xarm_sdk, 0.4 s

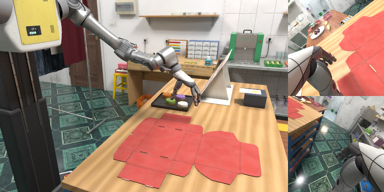R 278 -627 982, 9 11 -99, 99 -12 8, 104, tips 9 -10 133, 25 112 135, 7 113 135, -11 113 131. L 733 236 960, -6 0 -100, -100 -3 6, 104, tips 9 10 133, 25 -112 135, 6 -113 135, -11 -113 131. Base. Camera 968 -759 1366, -38 85 -35, 91 41 -1
right.set_servo_cartesian([278.2, -627.2, 981.9, 175.5, -6.9, 83.8])
right.set_gripper_position(850)
right.move_thumb(8.8, -10.0, 133.1)
right.move_index(24.9, 112.2, 134.9)
right.move_middle(6.5, 112.7, 135.3)
right.move_ring(-11.4, 113.1, 131.3)
left.set_servo_cartesian([733.0, 235.5, 960.4, 176.4, 0.2, -88.1])
left.set_gripper_position(850)
left.move_thumb(8.7, 10.0, 133.0)
left.move_index(24.9, -112.4, 134.9)
left.move_middle(6.5, -112.7, 135.3)
left.move_ring(-11.4, -113.3, 131.3)
base.move(0.0, 0.0, 0.0)

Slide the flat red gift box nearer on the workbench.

right.set_servo_cartesian([441.7, -554.8, 917.8, 171.2, -14.8, 80.9])
right.move_thumb(8.8, -9.9, 133.1)
left.set_servo_cartesian([733.4, 235.7, 960.1, 176.4, 0.2, -88.1])
left.move_thumb(8.8, 9.9, 133.1)
left.move_middle(6.5, -112.5, 135.3)
left.move_ring(-11.4, -113.2, 131.3)
base.move(0.0, -0.1, 0.0)
